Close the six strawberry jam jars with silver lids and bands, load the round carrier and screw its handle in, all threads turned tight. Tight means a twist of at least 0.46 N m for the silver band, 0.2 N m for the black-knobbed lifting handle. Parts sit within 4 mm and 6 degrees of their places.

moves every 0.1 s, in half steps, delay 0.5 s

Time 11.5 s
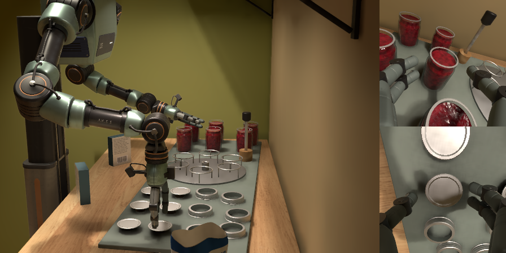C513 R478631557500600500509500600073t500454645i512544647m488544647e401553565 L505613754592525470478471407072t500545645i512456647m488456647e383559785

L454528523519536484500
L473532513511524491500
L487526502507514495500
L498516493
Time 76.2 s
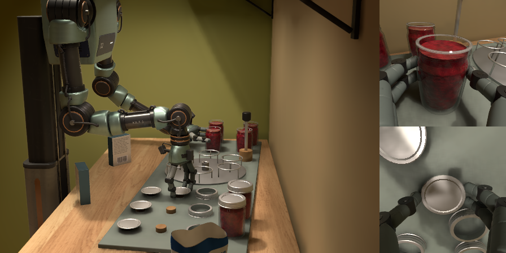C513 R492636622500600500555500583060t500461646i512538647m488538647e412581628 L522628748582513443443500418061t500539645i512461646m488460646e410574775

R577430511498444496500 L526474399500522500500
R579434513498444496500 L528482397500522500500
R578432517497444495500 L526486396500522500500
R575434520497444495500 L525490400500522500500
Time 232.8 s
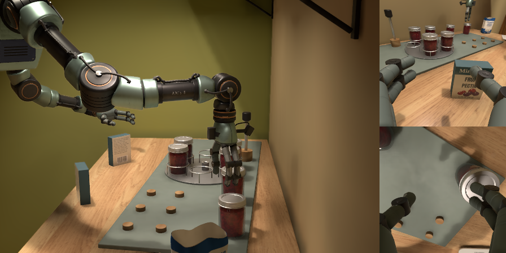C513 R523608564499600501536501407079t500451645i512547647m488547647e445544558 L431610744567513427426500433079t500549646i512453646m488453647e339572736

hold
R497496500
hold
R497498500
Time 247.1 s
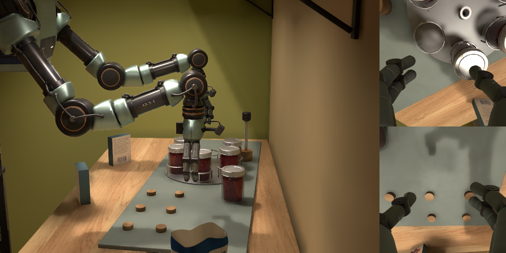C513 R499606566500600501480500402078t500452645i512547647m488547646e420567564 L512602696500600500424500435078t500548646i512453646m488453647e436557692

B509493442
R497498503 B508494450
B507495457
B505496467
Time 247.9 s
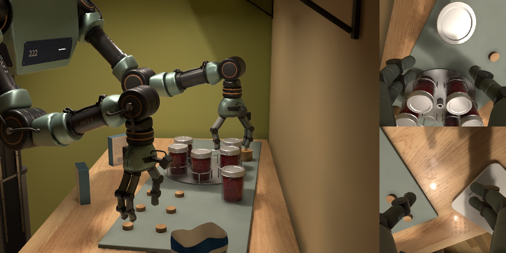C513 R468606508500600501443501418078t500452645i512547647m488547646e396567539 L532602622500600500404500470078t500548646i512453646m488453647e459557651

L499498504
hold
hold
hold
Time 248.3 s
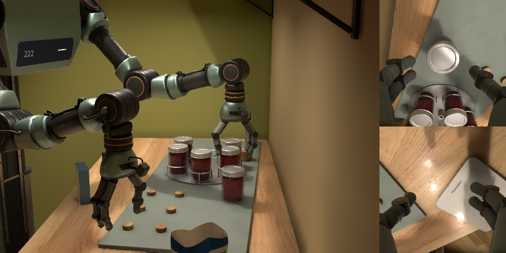C513 R461606500500600501438501422078t500452645i512547647m488547646e393567536 L532602610500600500403501477078t500548646i512453646m488453647e461557645

L497496500t500501500i500499500
L499490502
L497486503
L495498506
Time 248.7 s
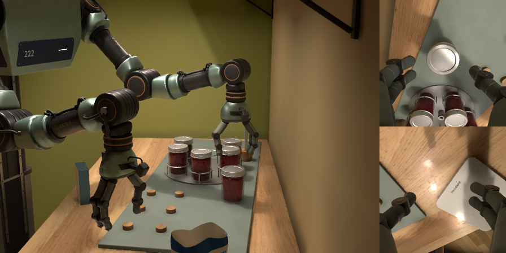C513 R462606501500600500438500422078t500452645i512547647m488547646e393567536 L532602610500600500403500477078t500548646i512453646m488453647e462557645

L492518506
L492536506
L493544505
L495538503
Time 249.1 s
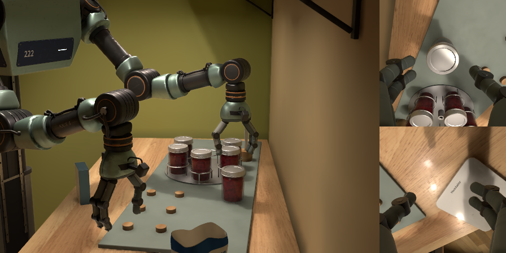C513 R462606500500600501438500422078t500452645i512547647m488547646e393567536 L532601610500600500403500477078t500548646i512453646m488453647e462557645

L496524502
L499508502
hold
hold
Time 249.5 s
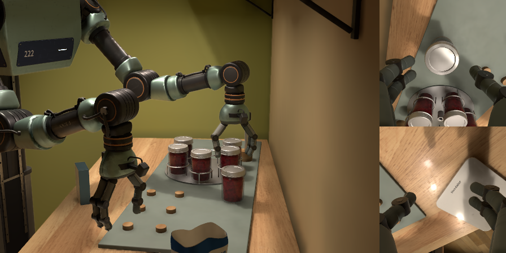C513 R462606501500600501438500422078t500452645i512547647m488547646e393567536 L531606611500600500403500477079t500548646i512453646m488453647e460559646

hold
hold
L499504504
L498510506501498498500
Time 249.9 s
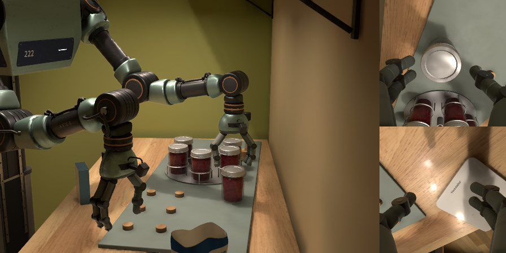C513 R462606500500600501438500422078t500452645i512547647m488547646e393567536 L531611611500600500403500477079t500548646i512453646m488453647e460559647

L496518507
L498522506
L498520506
L497514503
hold
L497500500
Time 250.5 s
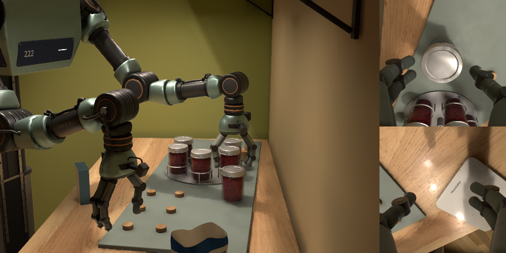C513 R462606500500600501438500422078t500452645i512547647m488547646e393567536 L531612612500600500403500476079t500548646i512453646m488453647e459560647

hold
hold
Lt500496500i500505500m500504500
Lt500495500m500505500
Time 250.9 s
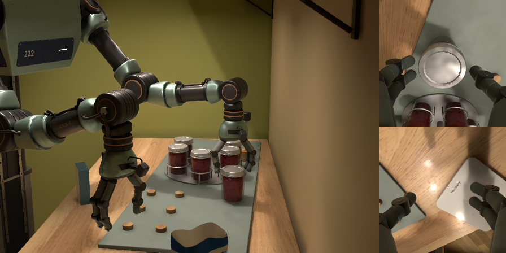C513 R462606500500600501438500422078t500452645i512547647m488547646e393567536 L531616613500600500403500476079t500548646i512453646m488453647e459560647

L496498502i500505500
Li500505500m500505500
Lt500496500i500505500m500505500
Lt500496500i500500501m500505500
Lt500500499i500501500m500501500
Lt500492499i500507499m500506499
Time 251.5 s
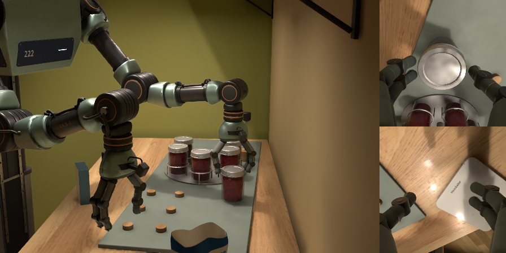C513 R462606500500600501438500422078t500452645i512547647m488547646e393567536 L531617613500600500403500476073t500546646i512456646m488455647e459560647

Lt500483497i500514498m500513498
Lt500476496i500518498m500518497
hold
Lt500476495i500519497m500519497
hold
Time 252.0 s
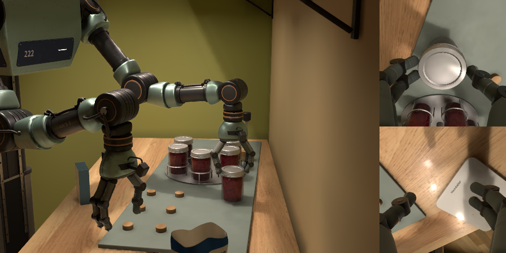C513 R462606500500600501438500422078t500452645i512547647m488547646e393567536 L531617613500600500403500476066t500543645i512459646m488460647e459560647

hold
L499482502
L500464506
L507438522498502499500
L515422544
L523422568498502499500
L529432583497502497500
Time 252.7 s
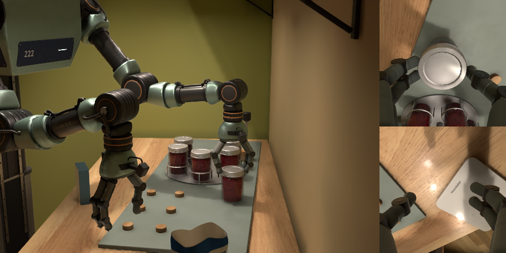C513 R462606500500600501438500422078t500452645i512547647m488547646e393567536 L531616613500600500403500476064t500541645i512460646m488461646e459560647

L530440594497502497500
L529448599497502497500
L524454600497504497500
L519460601
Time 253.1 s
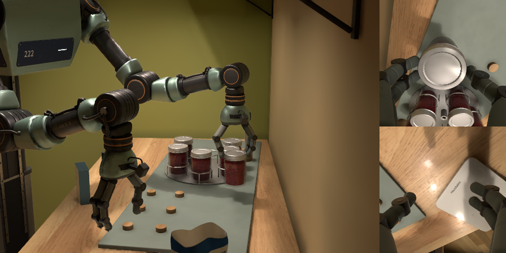C513 R462606500500600501438500422078t500452645i512547647m488547646e393567536 L534601621501600500403501477064t500541645i512460646m488461646e462560653

L513462604498502499500
L505464605
L495468607500502500500
L488474606502502501500
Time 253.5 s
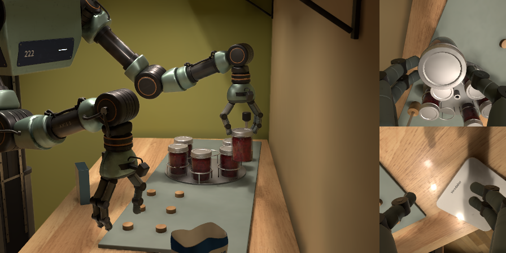C513 R462606501500600501438500422078t500452645i512547647m488547646e393567536 L541590642503600497402502479064t500541645i512460646m488461646e468557669

L478478605503502503500
L468482604505502504500
L455492598505502504500
L446504591503500505500
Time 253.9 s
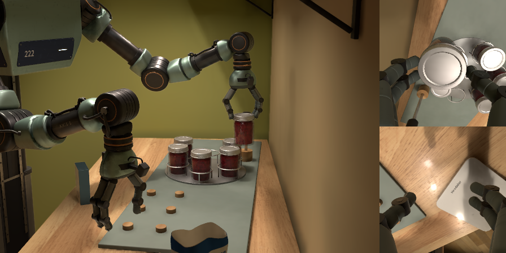C513 R462606501500600501438500422078t500452645i512547647m488547646e393567536 L543583664504600496402503481064t500541645i512460646m488461646e469552689

L442518579
L444528565502498501500
L446538551
L450542539
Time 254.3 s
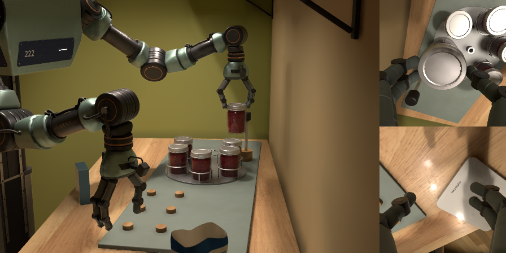C513 R462606501500600501438500422078t500452645i512547647m488547646e393567536 L537580687501600499402501482064t500541645i512460646m488461646e464546711

L458544530
L465544522498498499500
L473544516
L478542513
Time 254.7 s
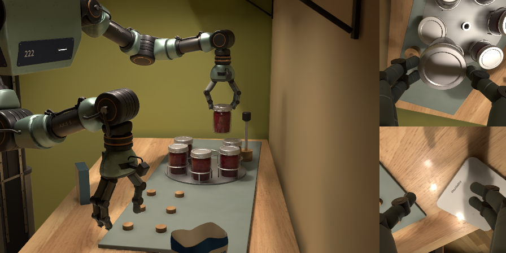C513 R462606501500600500438500422078t500452645i512547647m488547646e393567536 L527586701499600500402500481064t500541645i512460646m488461646e455537727

L486532507
L493516502
L494504500
hold
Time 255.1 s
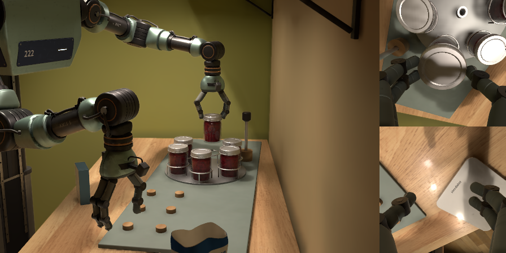C513 R462606501500600500438500422078t500452645i512547647m488547646e393567536 L519596707500600500402500481064t500541645i512460646m488461646e448522738

hold
hold
hold
hold
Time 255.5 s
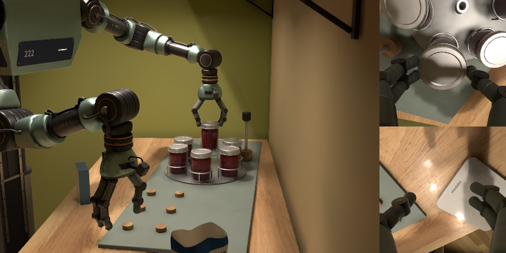C513 R462606501500600500438500422078t500452645i512547647m488547646e393567536 L517603708500600499402500481064t500541645i512460646m488461646e446525739

L494494498
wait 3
L494506500
L493516499501500498500
L494528498
